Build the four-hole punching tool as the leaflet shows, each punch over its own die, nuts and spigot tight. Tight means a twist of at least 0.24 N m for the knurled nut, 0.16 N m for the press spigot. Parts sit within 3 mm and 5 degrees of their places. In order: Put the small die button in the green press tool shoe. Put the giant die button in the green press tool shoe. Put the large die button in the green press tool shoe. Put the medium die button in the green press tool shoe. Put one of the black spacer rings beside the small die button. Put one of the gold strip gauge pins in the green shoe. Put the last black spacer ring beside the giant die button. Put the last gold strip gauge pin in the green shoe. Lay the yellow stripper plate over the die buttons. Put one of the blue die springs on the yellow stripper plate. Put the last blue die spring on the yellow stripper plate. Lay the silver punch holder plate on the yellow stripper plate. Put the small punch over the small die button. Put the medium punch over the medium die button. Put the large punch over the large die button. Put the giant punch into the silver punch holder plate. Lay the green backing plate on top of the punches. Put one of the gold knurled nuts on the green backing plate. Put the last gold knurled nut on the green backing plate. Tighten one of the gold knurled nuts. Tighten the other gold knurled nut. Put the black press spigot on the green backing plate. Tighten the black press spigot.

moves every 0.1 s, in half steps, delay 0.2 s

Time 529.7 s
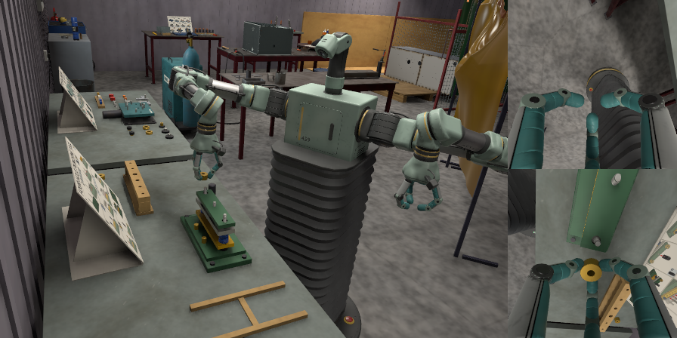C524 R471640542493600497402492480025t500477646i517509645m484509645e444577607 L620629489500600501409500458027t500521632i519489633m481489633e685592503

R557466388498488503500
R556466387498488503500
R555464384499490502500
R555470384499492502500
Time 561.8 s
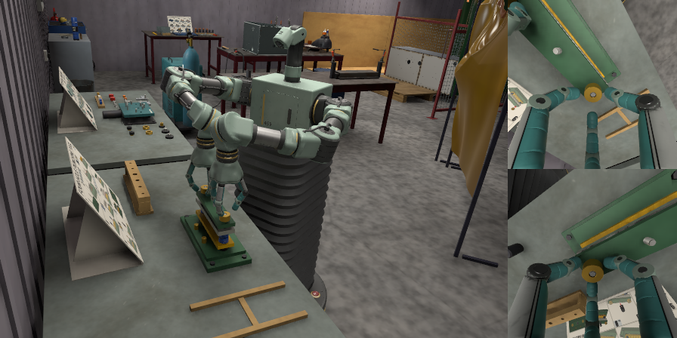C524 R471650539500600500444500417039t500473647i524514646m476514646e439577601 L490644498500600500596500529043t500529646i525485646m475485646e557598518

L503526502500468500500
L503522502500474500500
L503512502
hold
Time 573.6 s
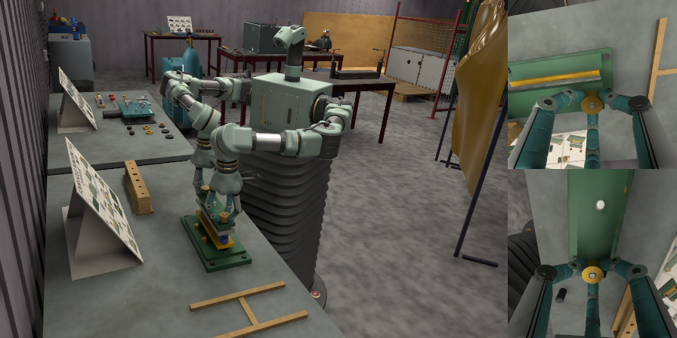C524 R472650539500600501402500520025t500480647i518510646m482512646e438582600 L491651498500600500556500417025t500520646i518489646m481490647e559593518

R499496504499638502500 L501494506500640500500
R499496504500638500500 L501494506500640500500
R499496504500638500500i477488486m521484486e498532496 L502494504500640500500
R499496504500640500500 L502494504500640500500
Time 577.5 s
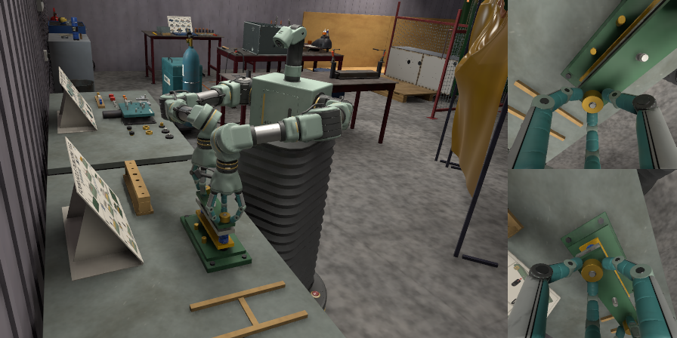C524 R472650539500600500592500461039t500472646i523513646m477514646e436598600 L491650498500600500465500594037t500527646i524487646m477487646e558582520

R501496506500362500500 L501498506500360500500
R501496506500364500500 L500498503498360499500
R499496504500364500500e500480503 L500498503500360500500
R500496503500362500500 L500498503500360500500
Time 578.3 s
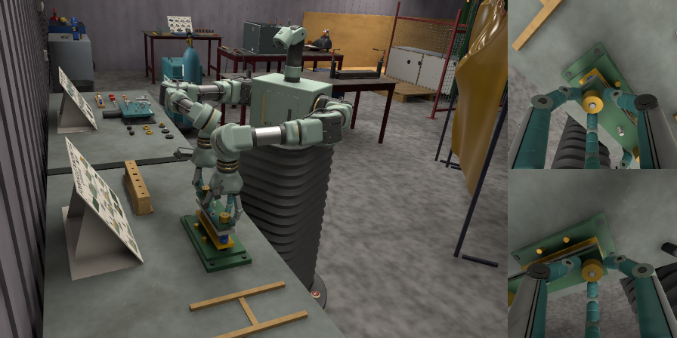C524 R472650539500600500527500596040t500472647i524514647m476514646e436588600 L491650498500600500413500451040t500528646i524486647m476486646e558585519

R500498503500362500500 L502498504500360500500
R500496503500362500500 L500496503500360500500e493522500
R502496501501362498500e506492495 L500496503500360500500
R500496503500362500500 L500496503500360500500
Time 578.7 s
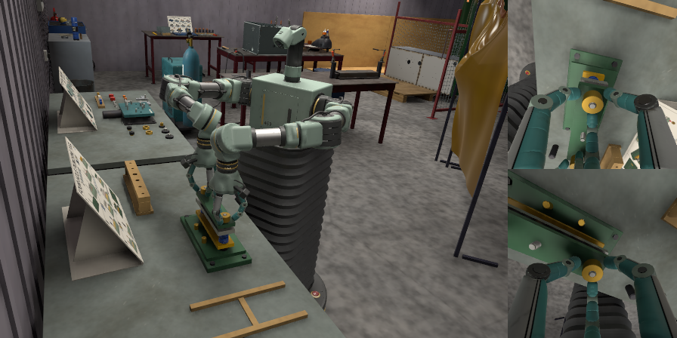C524 R472650539500600500445500584040t500472647i524514647m476514646e437583600 L490650498500600500480500402040t500528646i524486647m476486646e558588519

R502498504500362500500 L502498504500360500500
R502498504500362500500 L502498504500360500500
R502498504500362500500 L502496504500360500500
R502498504501362498500 L500496503500360500500
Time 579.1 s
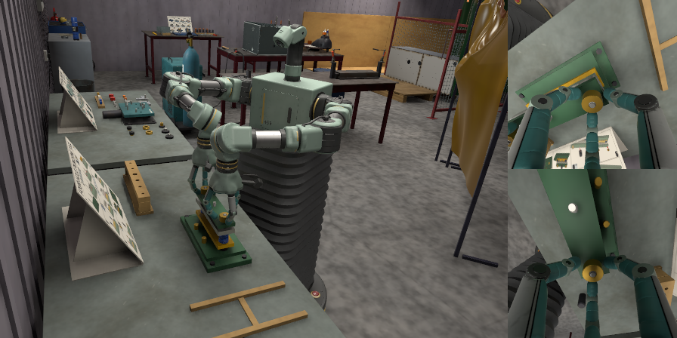C524 R472650539499600500401499514040t500472647i524514647m476514646e438581600 L491650498500600500562500421040t500528646i524486647m476486646e559591518

R499496504500362500500 L500498503500360500500
R499498504500362500500 L500498503500360500500
R499498504500364500500 L502496504500360500500e492532501
R500498503500392500500 L502496504500390500500
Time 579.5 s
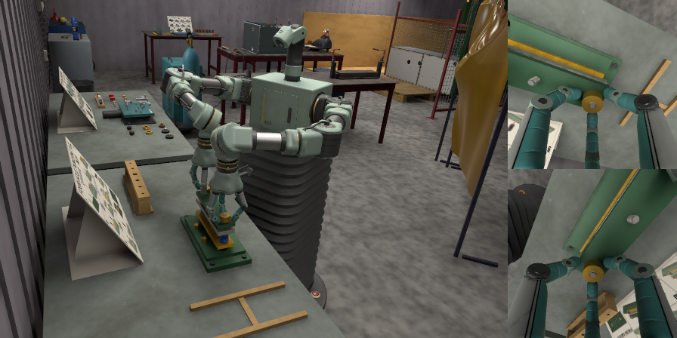C524 R472650539499600500424500435040t500472647i524514647m476514646e439578600 L491650498500600500600500496040t500528646i524486647m476486646e559594518

R500498503500438500500 L502498504500436500500
hold
hold
hold
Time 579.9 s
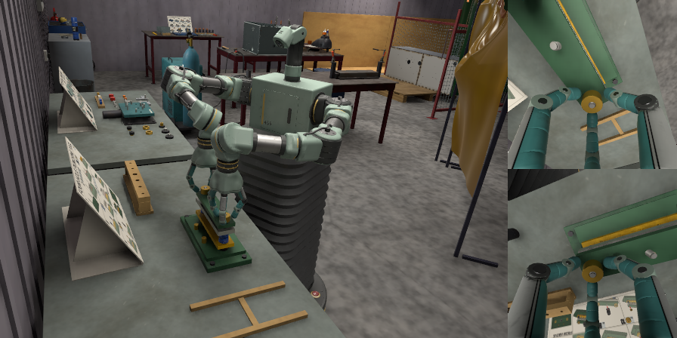C524 R472650539499600500463500407040t500472647i524514647m476514646e439576600 L491650498500600500590500544040t500528646i524486647m476486646e559598518

Rt500501500i499500500 L500496503t500499500i499501500
R500498503500502500500t500505500i496498500m504498500 L500496503500502500500t500495500i496503500m503502500
R500496503500506500500 L502496501500506500500
R500498503500508500500t500505500i496498500m504498500 L502496501500508500500t500495500i495502500m503502500
R500498503500508500500t500505500i496498500m504497500 L502496501500508500500t500495500i495502500m503502500
R500498503500508500500t500505500i496498500m504497500 L500496503500508500500t500495500i498501500m503502500
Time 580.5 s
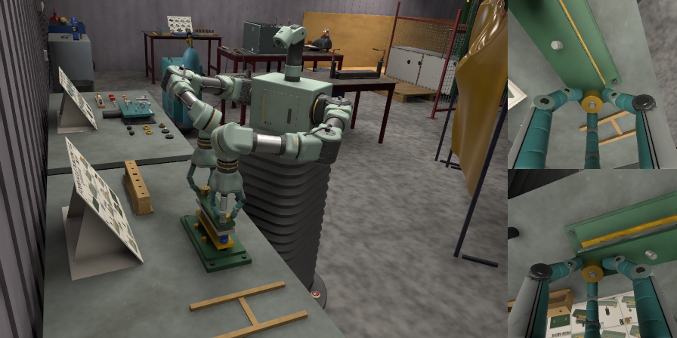C524 R472650539499600500461500408033t500476647i521512647m479513646e439577600 L491650498500600500591500542032t500523646i521488647m478487646e559597518

R500498503500514500500t500499500i498499500m500499500 L500498503498514499500t500501500i500500499m503502501
R500498503500544500500t500507497i491495496m509495496 L502498501498546499500t500498499i498502499m499500500
R499498502500580500500t500514493i482490490m518489490 L502500501500582500500t500491496i489507495m509505496
R500498503500610500500t500520490i476487485m524485485 L500498503500614500500t500484494i482512491m516508492
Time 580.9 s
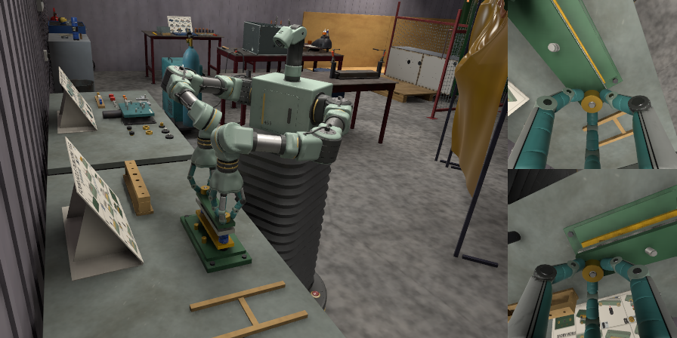C524 R472650539499600500455500411029t500478647i520511647m480512647e439577600 L491650498500600500594500535030t500522647i520488647m480489647e558597518

R500496503498628499500 L500498503500630500500t500484493i481512490m517509491
R500496503500636500500m522486486e496520499 L500496503500638500500i482512490
R499496502500638500500 L500496503500640500500t500484493i481514489m519509490
R499496502500638500500 L500496503500640500500t500482491i479516487m521510488
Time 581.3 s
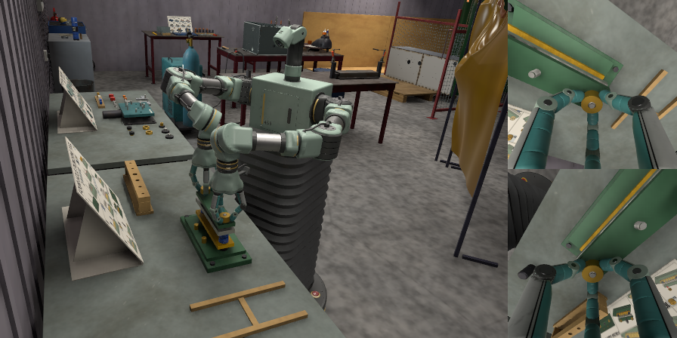C524 R472650539500600500409500458025t500480646i518510646m482511646e438579600 L491650498500600500595500468026t500520646i518488647m481490646e559593518

R500496503499638502500 L502496504500640500500t500481490i477517485m523511486
R500496503499638502500 L501496506500642500500
R500496503499638502500e497526498 L501496506500642500500
R500496503500638500500 L501496506500642500500
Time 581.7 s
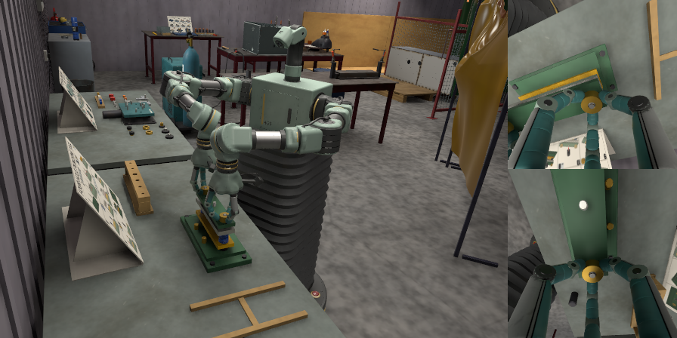C524 R472650539500600501409500540025t500480646i518510646m482511646e438582600 L491650498500600500537500407025t500519646i517488646m481490646e559589518

R500496503500638500500 L501496506500640500500
R500496503500638500500 L501496506500640500500
R500496503500638500500 L502494504500642500500
R500496503500638500500 L502494504502642501500
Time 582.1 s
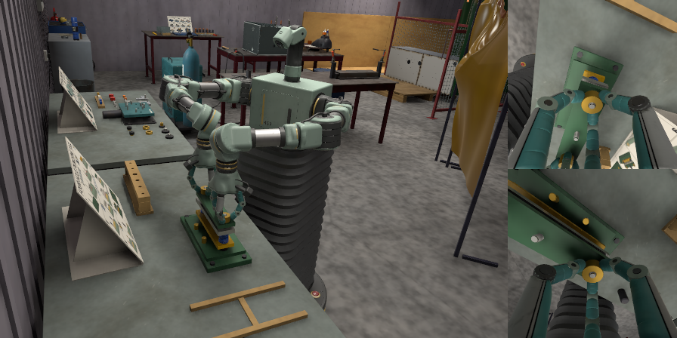C524 R472651539500600500470500595025t500480646i518510646m482511646e437586600 L490650498501600500453500412025t500520646i517489646m481490646e558586519

R502494504500638500500 L502494504502642501500
R502494504500638500500 L502494504500640500500i478517485m523510487
R502494504500638500500e502528494 L503494502500642500500
R503494502500638500500 L502494504500642500500
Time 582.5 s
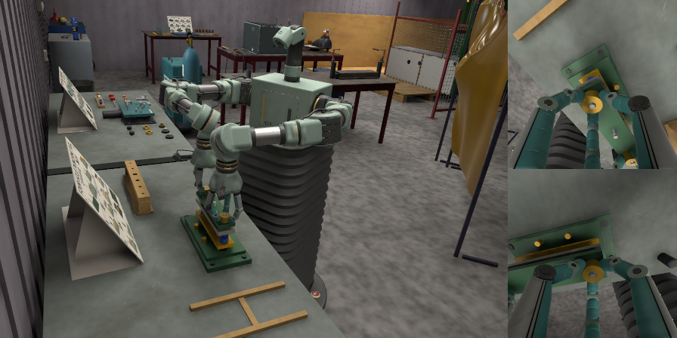C524 R472651539501600500552500586025t500480646i518510646m482511646e436590601 L490651498500600500402500479025t500520646i517489646m481490646e558584519

R503494502502638501500 L503494502500642500500
R503494502502636501500 L503494502500640500500
R503494502500636500500e505534494 L503494502500640500500
R503494502500638500500 L503494502500640500500
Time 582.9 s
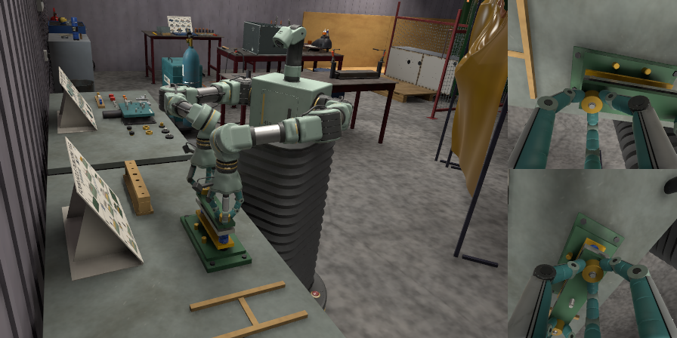C524 R472651539500600500598500518025t500480646i518510646m482511646e436594600 L490651498500600500421500561025t500520646i518489646m482490646e558582520

R503494502500638500500 L502494504500642500500
R503494502500638500500 L503494502500642500500
R503496502499630502500 L503494502500634500500
R503496502500590500500 L503494502500594500500
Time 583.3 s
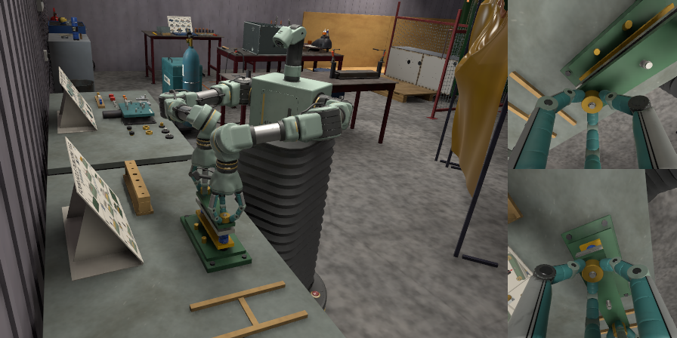C524 R472651539500600500579500438025t500480646i518510646m482511646e436600600 L490651499500600500495500600025t500520646i518489646m482490646e558580520

R503496502500546500500
R502494501 Lt500483492i481516488m521508489
L500494503500502500500t500486494i485514491m517506492
hold
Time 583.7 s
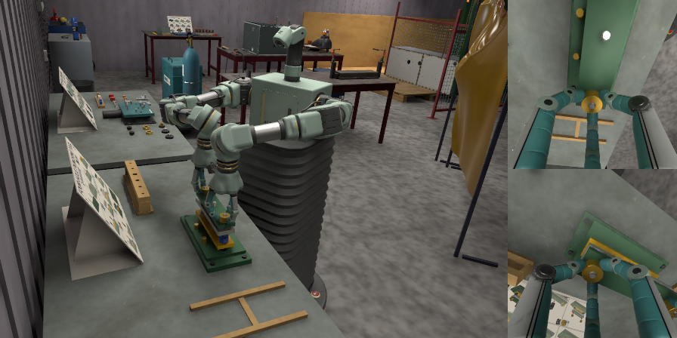C524 R472651539500600500539500408025t500480646i518510646m482511646e437603599 L491651499500600500545500589025t500520646i518489646m482490646e558580520

L500494503
Rt500514494i482491491m517490491 Lt500489495i488510493m512505494
R502494501500496500500t500505498i494497497m506496497 L502494504500498500500t500496498i496503498m504502498
R503494502500486500500t500499500i501500500m499500500 L503494502500488500500t500501500i501500500m499500500
R502494501500450500500t500498500i502501500m498501500 L503496502500450500500t500502500i502499500m498499500
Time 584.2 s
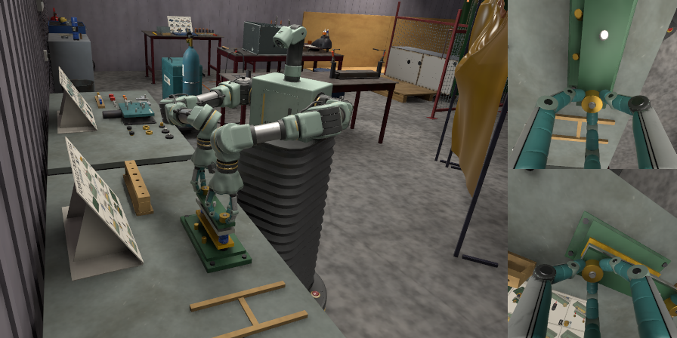C524 R472651539500600500538500408026t500480646i518510646m482510646e437603599 L491650498500600500546500589026t500521647i519490647m482489646e557580520

R500496503500410500500t500498500i503502500m498502500 L500496503500408500500t500503500i502499500m497498500
R500496503498380499500t500497500i504502500m497503500 L502498504500376500500t500503500i503498500m497498500
R500498503498368499500t500497499m498502500 L502498504500364500500t500505499i504497499m496498500e497520498
R500498503500364500500t500498499 L503498502500360500500t500504500i503498500
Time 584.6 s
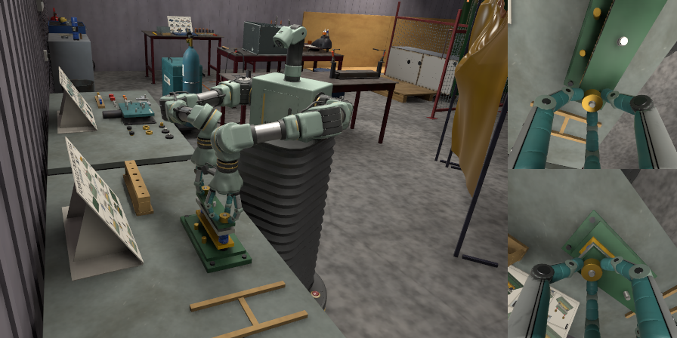C524 R472650539500600500575500434033t500476647i521512646m478512646e437599599 L491650498500600500501500600033t500524647i522488647m479487646e558580520

R499498504500362500500t500498500i501501500m499501500e501478498 L502498504500360500500m498499501
R499496504500362500500i501501500 L502496504498360499500i500499500
R499496504500362500500m499501500 L502496504498360499500
R499496504500362500500 L499498504500360500500
